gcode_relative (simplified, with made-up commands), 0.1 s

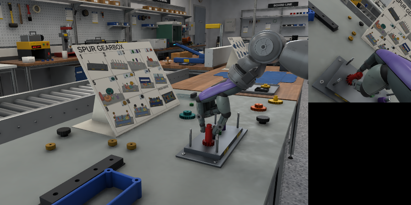R 609 174 910, 1 2 -100, 93 36 1, 0, tips 16 34 122, 16 65 122, 7 33 70, -8 29 64, -17 31 56. Base. Camera 218 649 1137, 77 -59 -25, -61 -79 -2

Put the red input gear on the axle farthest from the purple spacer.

G91 G1 X0.0 Y0.0 Z0.0 A0.0 B0.0 C0.0 S4.9
M100 (thumb) 0.0 -3.2 0.0
M100 (index) 0.1 3.4 -0.1
M100 (ring) 1.0 0.0 0.7
